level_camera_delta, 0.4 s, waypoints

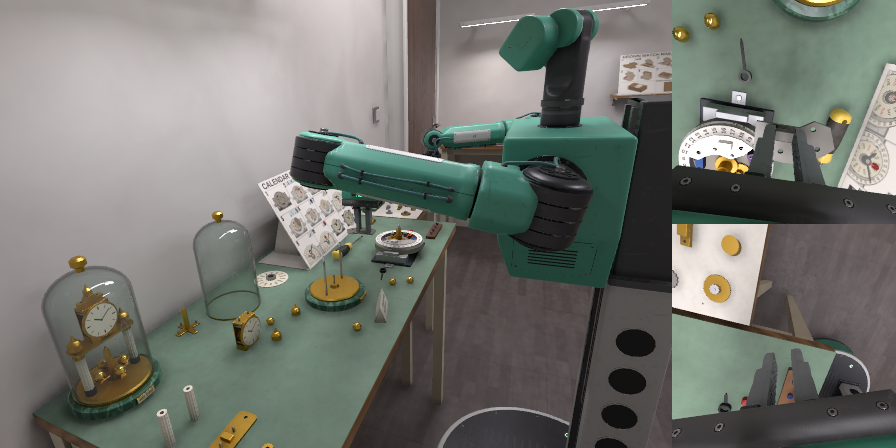R 334 428 1456, 0 100 0, 100 0 -1, 16. L 54 416 1101, 0 100 0, -91 0 42, 19. Base. Camera 1383, -2 34 94, 100 7 0

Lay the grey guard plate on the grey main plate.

R500500500500500500500 L605477571500501499481 B500500500
